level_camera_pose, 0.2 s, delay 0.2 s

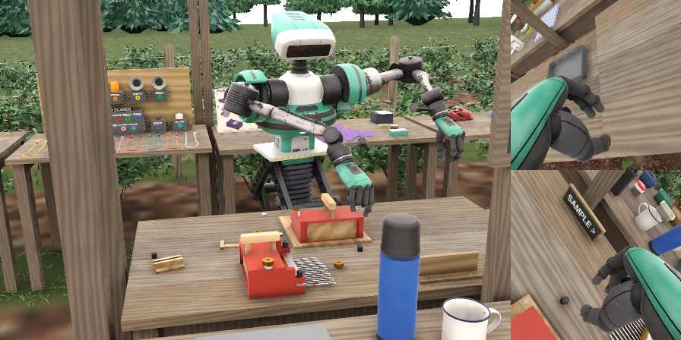R 281 540 1428, -1 100 0, 54 1 -84, 20, tips 15 23 124, 15 71 125, 6 43 74, -10 40 66, -21 39 60. L 662 497 1822, 1 100 1, -44 0 90, 32, tips 15 -23 124, 24 -70 126, 6 -70 125, -10 -40 66, -21 -39 59. Base. Camera 1505, -1 28 96, 100 3 0
R570635607499600500554501416020t500500500i500500500m500500500r500500500l500500500 L666624705501600501456500590032t500500500i500500500m500500500r500500500l500500500 B500500500

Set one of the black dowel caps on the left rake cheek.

R571658606500600500563500422020l501500500 Lt500501500i500499499m500499500
